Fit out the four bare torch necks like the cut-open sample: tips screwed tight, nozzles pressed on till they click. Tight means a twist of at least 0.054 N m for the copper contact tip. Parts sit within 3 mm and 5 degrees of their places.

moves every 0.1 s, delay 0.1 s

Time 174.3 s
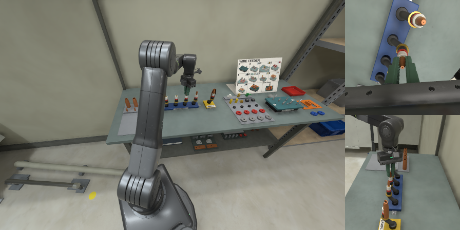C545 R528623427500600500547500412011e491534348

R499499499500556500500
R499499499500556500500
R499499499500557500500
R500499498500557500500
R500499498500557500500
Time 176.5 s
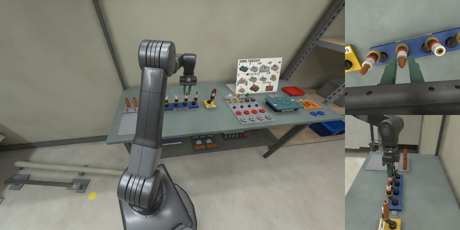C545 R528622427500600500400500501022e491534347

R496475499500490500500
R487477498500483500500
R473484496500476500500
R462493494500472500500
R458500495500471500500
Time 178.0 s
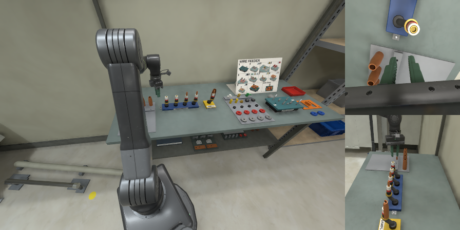C545 R474623422500600500553500415022e468526338

R458514494500443501500
R458515494500443501500
R459516495500444500500
R459517495500444500500
R459518495500447500500
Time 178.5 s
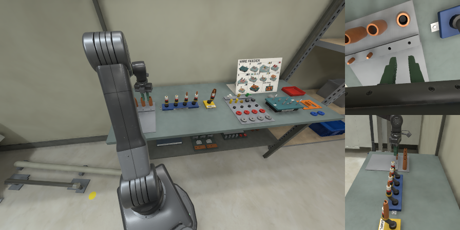C545 R452632420500600500600500503022e459527338

R460518495500453500500
R463518495500460500500
R468517496500467501500
R476514497500471501500
R485511497500472500500
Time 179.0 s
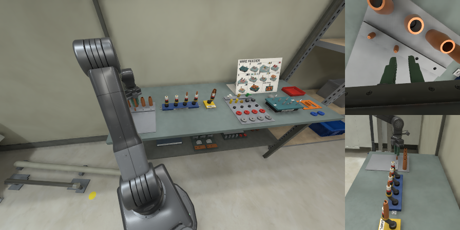C545 R433641418500600500569500572022e449532341

R492507498500478500500
R497503499500489501500
hold
hold
hold
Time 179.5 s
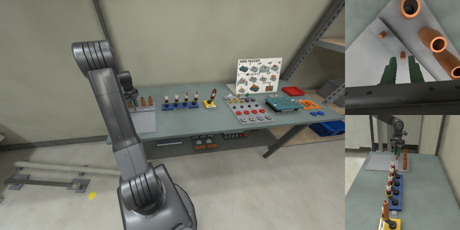C545 R429644417500600499549501587022e446533343

hold
R501499499
hold
R501500499
R501500499
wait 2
R500509499
R500519499
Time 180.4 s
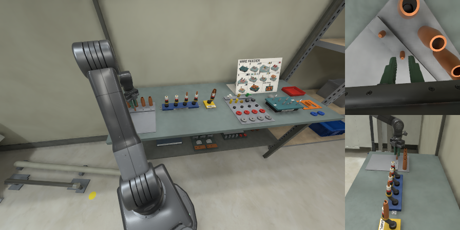C544 R430645417500600500549501587022e446533343

R500521499
R500514499
R500507499
hold
hold
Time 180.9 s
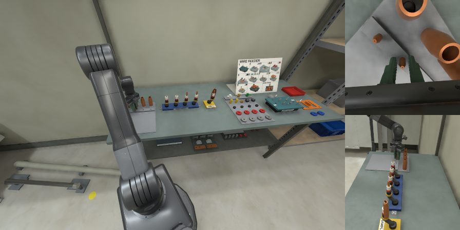C545 R430653417500600499549501587022e445537346

hold
R501499499501500500478
hold
hold
hold
hold
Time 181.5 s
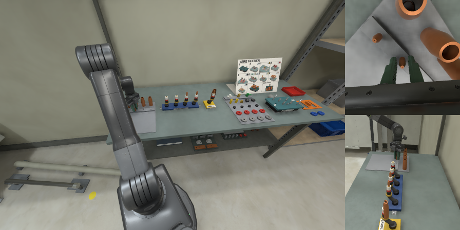C545 R430653417500600500549500587011e445536346

hold
R500493499
R500481499
R505469499500497500500
R513460500500491500500
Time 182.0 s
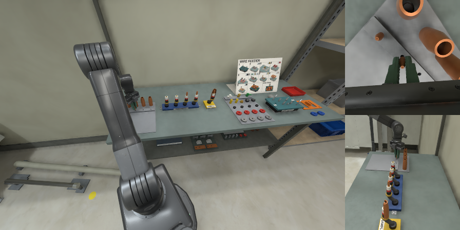C545 R430648417500600500549500587010e446535344

R524458502500485500500
R534462503500482499500
R542469503500478499500
R546475503499473500500
R548479504500469500500
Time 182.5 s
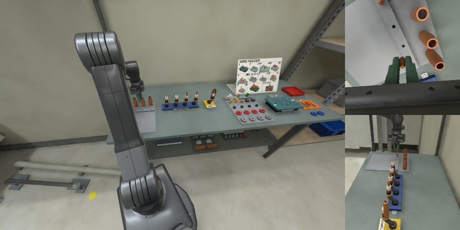C544 R446628419500600500518500598010e455527337

R550483504500468500500
R551485504500467499500
R551487504500467499500
R551488504500467500500
R551490504500467500500
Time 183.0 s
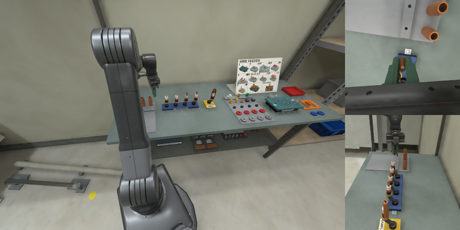C545 R473620422500600500459500591010e466525337

R551492503501467500500
R551494504501468499500
R550496504500471499500
R547499503500475500500
R538502502500479500500
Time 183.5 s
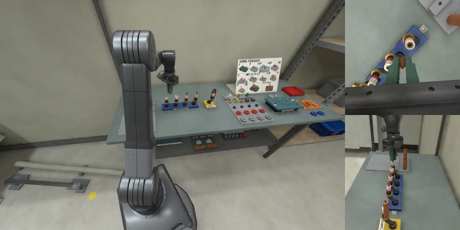C545 R500618424500600499416500555010e477527340

R525504501500482499500
R512504500501487499500
R504501499501494500500
hold
hold
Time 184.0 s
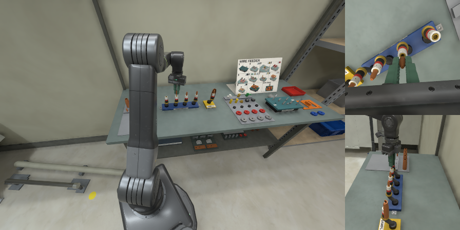C545 R510619425500600500406500534010e482529342

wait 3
R499499498
hold
hold
R499499499
hold
R499500499
R500503499
R500507499
R500507499
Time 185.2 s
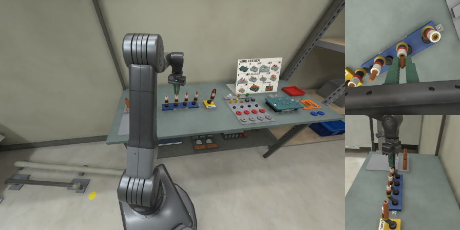C545 R510620425500600500406500534010e482529342

R500505499500504500500
R500503499500523500500
R500501498500544500500
R500500499500554500500
R500500498500556500500
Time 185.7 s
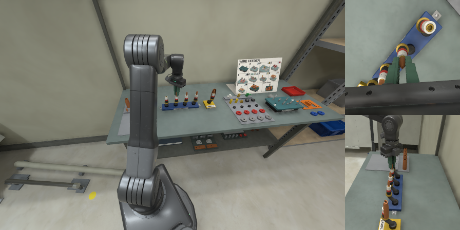C544 R510622425500600500429500570010e483530343

R500500498500556499500
R500500498500557499500
R500500498500557500500
R499500498500556500500
R499500498500556500500
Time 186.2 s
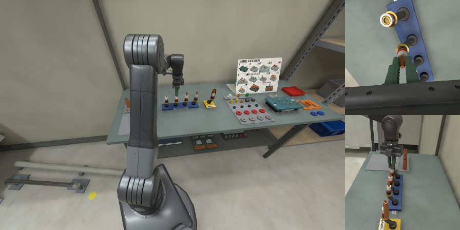C545 R510623425500600500525500597010e483530343

R499500498500556500500
R499500498500556500500
R499500498500557500500
R499500498500557500500
R499500498500556500500
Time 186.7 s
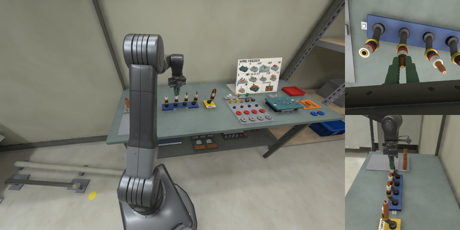C545 R510623425500600500596500527010e482529343

R499500498500556500500
R499500498500556500500
R498500498500556500500
R498500499500556500500
R498500499500557500500
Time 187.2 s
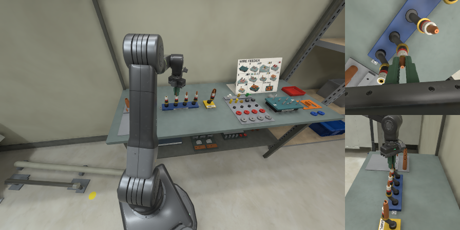C545 R509623425500600500573500431010e482529343

R499500499500557500500
R499500499500556500500
R499500499500556500500
R499499499500556500500
R499499499500556500500
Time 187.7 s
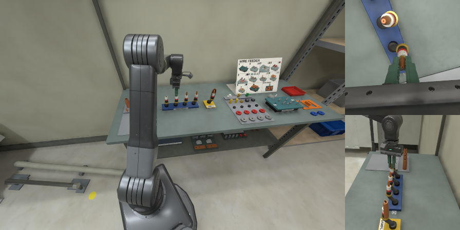C545 R509623425500600500477500403010e482530343

R499499499500556500500
R499499499500557500500
R499499499500557500500
R500499499501552500500
R499499499501533500500
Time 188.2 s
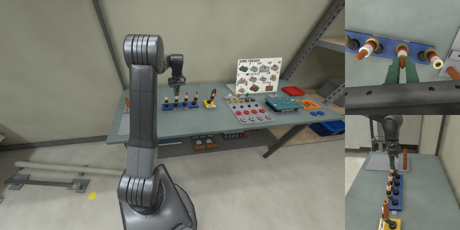C545 R509623425500600500405500470010e482530343

hold
R499499499500502500500
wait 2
R499499499500500500515
R499499499500500500510
hold
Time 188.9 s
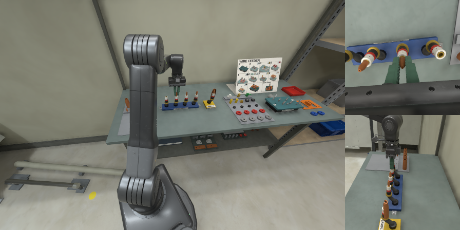C545 R510623425500600500400500490010e482530343

hold
hold
hold
R500499499500496500500
R500499498500476500500
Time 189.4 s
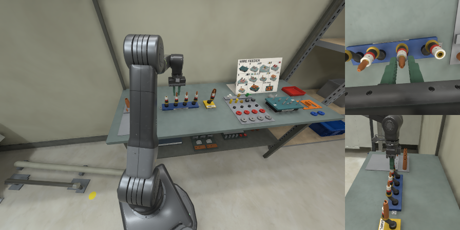C545 R509623425500600500401500489020e482530343

R500499497500456500500
R500499498501446500500
R500499499501444500500
R500499498500443500500
R499499498500443500500
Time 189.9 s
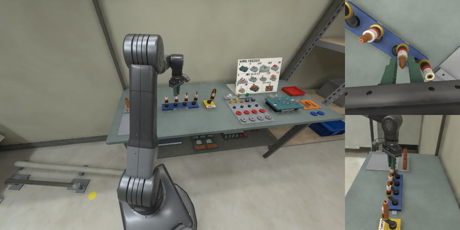C545 R510623425500600500442500418020e482530343

R499499499500444500500
R500499499500444500500
R500499499500444500500
R500499498500444500500
R499499498500444500500
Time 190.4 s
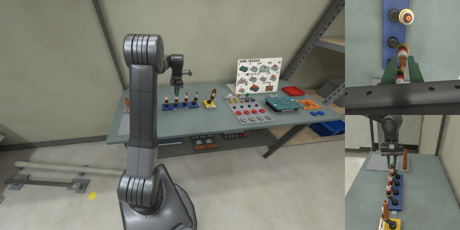C545 R510623425500600500541500409020e482530343

R499499499500444500500
R500499499500443500500
R500499499500443500500
R500499498500444500500
R499499498500444500500
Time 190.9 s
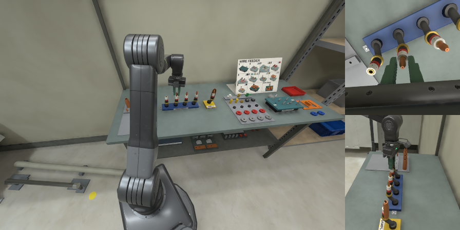C545 R510623425500600500599500490020e483530343

R500499499500444500500
R500499499500444500500
R500499499501444500500
R499499498501443500500
R499499498500443500500
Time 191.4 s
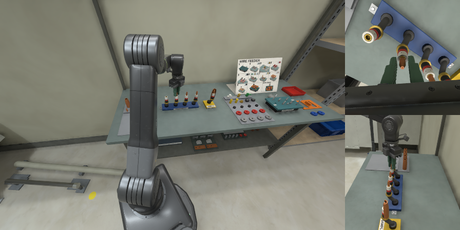C545 R510623425499600500560500580020e483530343

R500499499500444499500
R500499499501444500500
R499499499501444500500
R500499499500444500500
R500499499500444500500
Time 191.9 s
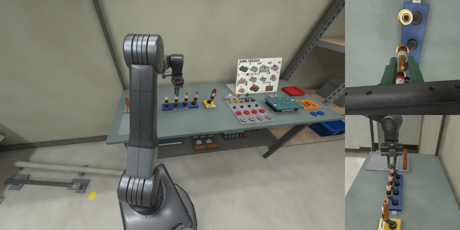C545 R509623425500600500461500592020e482530343

R500499498500444500500
R499498498500447500500
R499498499500466500500
R500499499
hold
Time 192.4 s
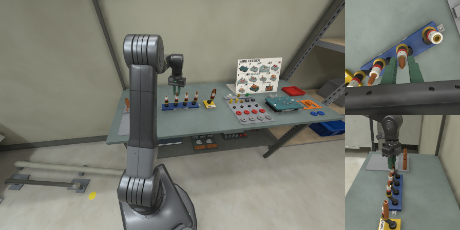C545 R509623425500600500406500534020e482530343

hold
R499499499501500500480
hold
R499499498500500500500
R500499498
hold
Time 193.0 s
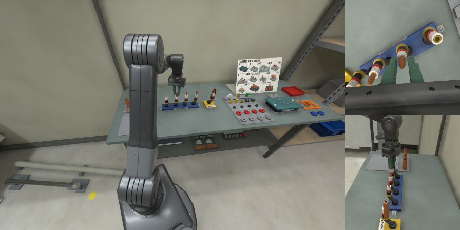C545 R509623425500600500406500534020e482529343

hold
R499499499500504500500
R499499499500523500500
R499499499500544500500
R500499499500554500500
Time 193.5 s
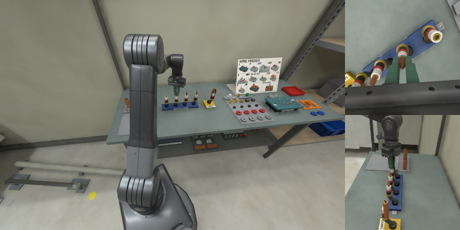C545 R509623425500600500412500547010e482530343

R500499499500556500500
R500499499500556500500
R500499499500556500500
R500499499500556500500
R500499499500556500500
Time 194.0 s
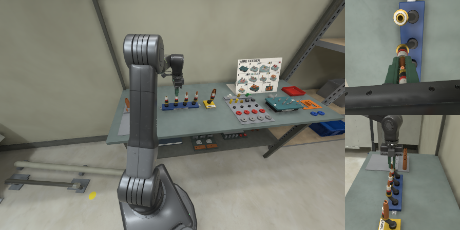C545 R510623425500600500493500600010e483530343

R500499498500557500500
R500499498500557500500
R500499498500556500500
R500499498500556500500
R500499498499556500500
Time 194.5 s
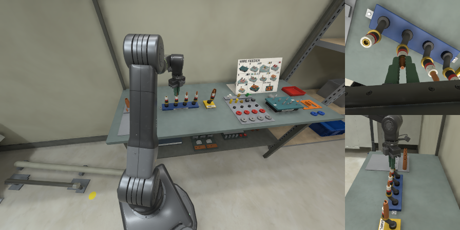C545 R510623425500600500583500556010e482530343

R499499498499556500500
R499499498500557500500
R499499498500557500500
R499499498500556500500
R499499498500556500500
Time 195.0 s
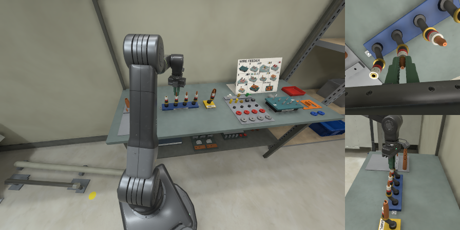C545 R510623425500600500590500456010e482530343

R499499498500556500500
R499499498500556500500
R499499498500557500500
R499499498500557500500
R499499498500556500500
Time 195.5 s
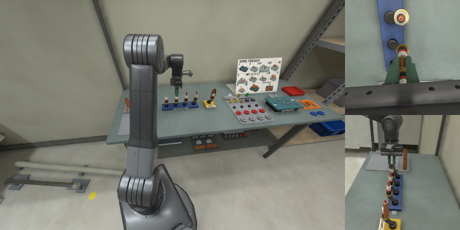C545 R510623425500600500508500400010e482530343

R499499499500556500500
R499499499500556500500
R499499499500556500500
R499499499500556500500
R499499499500553500500
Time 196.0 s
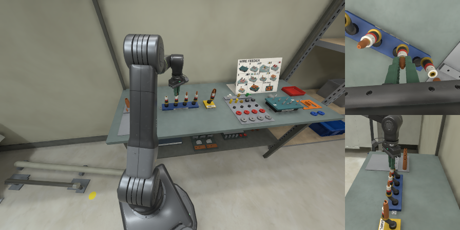C545 R510623425500600500418500442010e482530343

R499499499500534500500
hold
hold
hold
R499499499500500500514
R499499499500500500509
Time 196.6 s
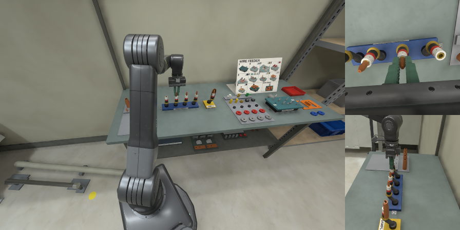C545 R510623425500600500401500489010e482530343

hold
hold
R500499499500488500500
R500499499500466500500
R500499498500449500500
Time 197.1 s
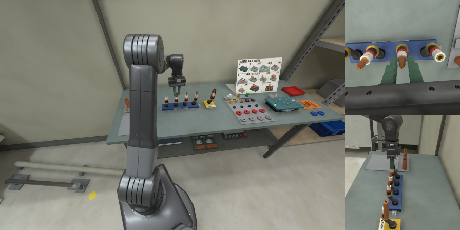C545 R509623425500600500403500476019e482530343

R500499498501444500500
R500499499501444500500
R500499499500444500500
R499499499499443500500
R499499498500443500500
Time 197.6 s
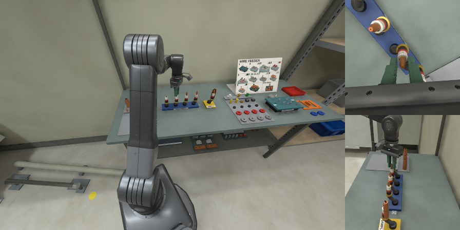C545 R510623425500600500470500405019e482530343

R499499498500444500500
R500499498500444500500
R500499499500444500500
R500499499500444500500
R500499499500444500500
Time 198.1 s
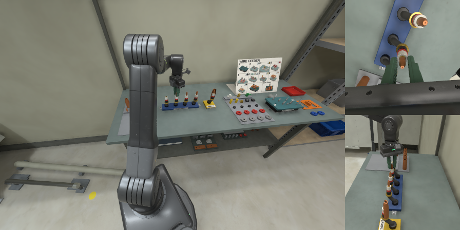C545 R510623425500600500567500426019e482530343

R500499499500444500500
R499499499500444500500
R499499498500443500500
R499499498500443500500
R500499499500444500500
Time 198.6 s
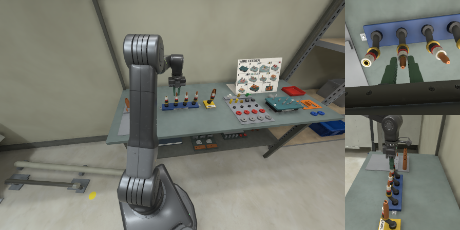C545 R509623425500600500598500521019e482530343

R500499499500444500500
R500499499500444500500
R500499498500444500500
R500499498501444500500
R499499499501443500500
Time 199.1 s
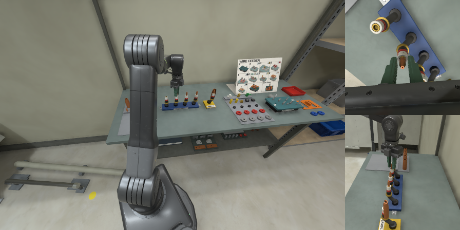C545 R510623425500600499532501595019e482530343

R499499499500443500500
R500499499500444500500
R500499499500444500500
R500499498501444500500
R499499498501444500500
